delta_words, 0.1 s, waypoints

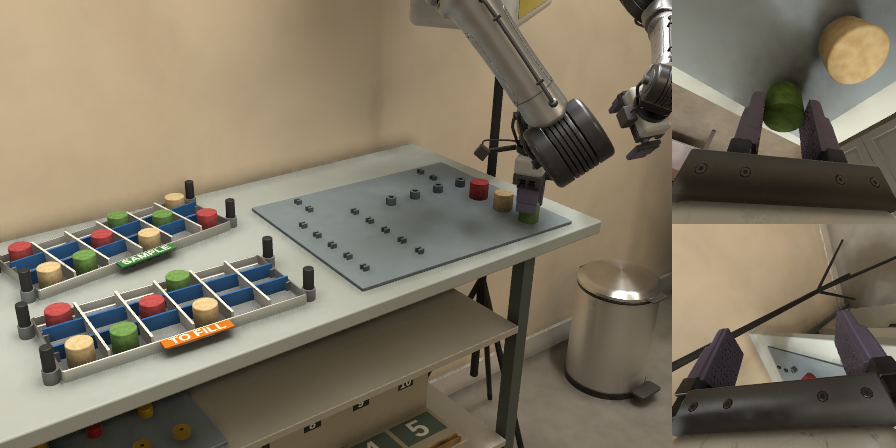R 585 485 1508, -7 69 72, 23 71 -67, 94. L 375 596 1403, 0 100 0, 45 0 89, 37. Base. Camera 644, 0 42 91, 100 0 0

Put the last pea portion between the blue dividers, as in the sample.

R right 0 L left 29 up 28 near 20 tipaway 0 close 3
